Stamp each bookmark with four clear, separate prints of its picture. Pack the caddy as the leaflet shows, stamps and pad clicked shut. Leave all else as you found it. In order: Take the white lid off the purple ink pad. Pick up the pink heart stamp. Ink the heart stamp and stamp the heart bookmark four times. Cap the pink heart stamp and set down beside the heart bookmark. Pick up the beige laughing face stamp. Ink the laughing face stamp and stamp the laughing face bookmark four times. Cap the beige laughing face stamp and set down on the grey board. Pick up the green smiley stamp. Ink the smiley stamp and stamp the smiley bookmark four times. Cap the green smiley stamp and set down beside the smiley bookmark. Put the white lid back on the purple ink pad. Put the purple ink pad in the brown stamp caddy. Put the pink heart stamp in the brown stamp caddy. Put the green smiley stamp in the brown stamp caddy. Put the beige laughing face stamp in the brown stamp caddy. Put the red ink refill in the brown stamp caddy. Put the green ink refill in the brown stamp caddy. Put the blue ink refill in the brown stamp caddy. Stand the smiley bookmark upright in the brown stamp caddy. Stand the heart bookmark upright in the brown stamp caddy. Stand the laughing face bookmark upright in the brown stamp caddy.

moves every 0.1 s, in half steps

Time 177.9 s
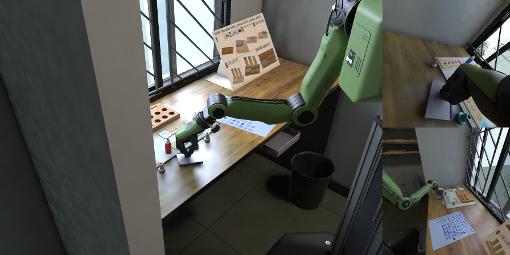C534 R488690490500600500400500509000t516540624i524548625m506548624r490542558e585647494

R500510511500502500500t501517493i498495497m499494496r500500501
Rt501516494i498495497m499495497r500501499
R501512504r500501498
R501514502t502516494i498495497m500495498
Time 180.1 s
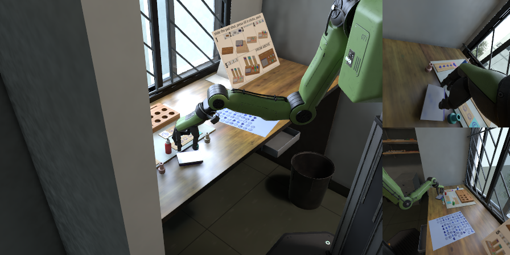C534 R488682491500600500401500511056t512512627i529583629m505582630r490541564e584647495

Rt502477496i497518497m501520497
Rt501490497i496510497m500510497
Ri497506498r500500501
hold
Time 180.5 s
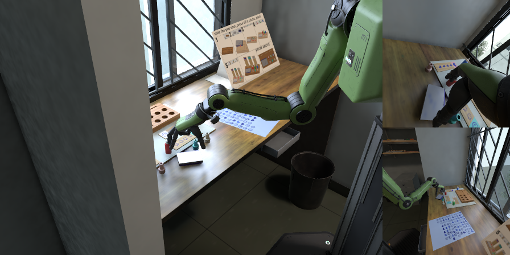C534 R488682491500600500401500511096t514489623i525603625m506605626r490540566e584647495

Rt501500500i499502499
Rm501500500
hold
hold
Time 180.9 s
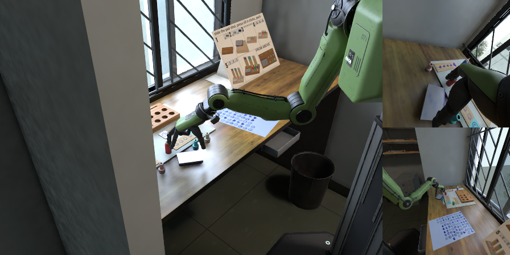C534 R488682491500600500401500511096t515488623i523602625m506607625r490540566e584647495

hold
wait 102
R500496500
R500486500e500486500
R500472500e500472500
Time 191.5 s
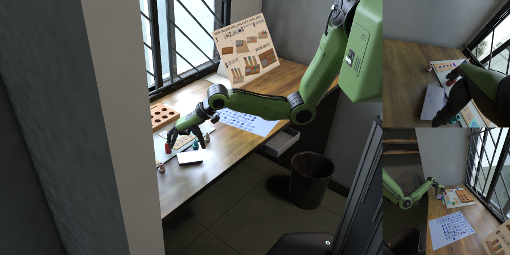C534 R488681491500600500401500511096t515488623i524604625m507607625r490540566e584646495

R500460500e500460500
R500450500e500458500
R500446500e498456501
R500450500e498456501
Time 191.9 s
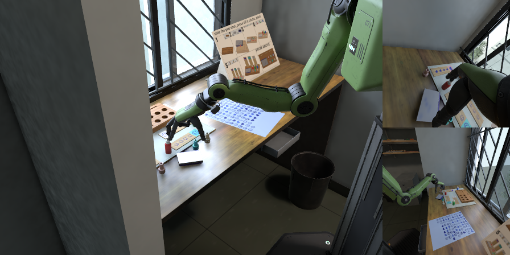C534 R488673491500600500401500511096t515488623i524604625m507607625r490540566e584637495

R500458500e500456500
R500458500e500456500
R500456500e500456500
R500454500e500456500
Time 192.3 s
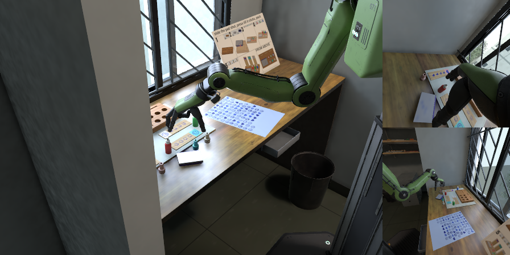C534 R488662491500600500401500511096t515488623i524604625m507607625r490540566e584628495

R500456500e500456500
R500456500e500456500
R500458500e500456500
R500458500e500456500
